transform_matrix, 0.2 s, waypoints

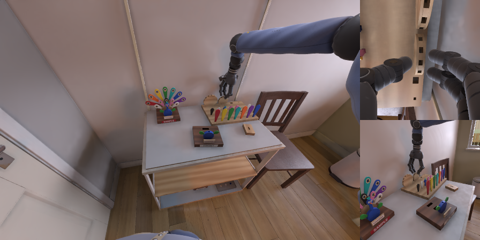R 999 -203 874, 10 4 -99, 94 32 11, 23, tips 0 -23 176, 15 22 178, -15 22 178. Base. Camera 141 9 1335, 74 12 -66, 15 -99 0
matrix: -0.320 0.942 0.100 0.999 0.947 0.318 0.035 -0.203 0.001 0.106 -0.994 0.874; gripper: 0.023; thumb: 0.000 -0.023 0.176; index: 0.015 0.022 0.178; middle: -0.015 0.022 0.178
base: 0.000 0.000 0.000

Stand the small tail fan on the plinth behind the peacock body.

matrix: -0.320 0.942 0.102 1.000 0.947 0.318 0.036 -0.203 0.001 0.108 -0.994 0.864; thumb: 0.000 -0.024 0.176
